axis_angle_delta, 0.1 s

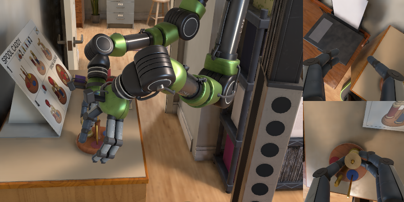R 489 318 1042, 18 18 -97, 45 -89 -8, 22, tips 0 -20 145, 12 21 146, -12 18 146. L 387 583 1157, 35 35 -87, 71 -71 0, 67, tips 0 43 145, 12 -42 146, -12 -42 146. Base. Camera 173 1203 1629, 12 -87 -47, -99 -16 5

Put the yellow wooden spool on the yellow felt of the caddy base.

right position: 0.0 -0.1 0.0; rotation: -0.11 0.12 0.99 0.5; gripper: 2.2; thumb: 0.0 -0.1 0.0; index: 0.0 0.1 0.0; middle: 0.0 0.1 0.0
left position: 0.0 0.0 0.0; gripper: 6.8; thumb: 0.0 0.0 0.0; index: 0.0 0.0 0.0; middle: 0.0 0.0 0.0
base: 0.0 0.0 0.0
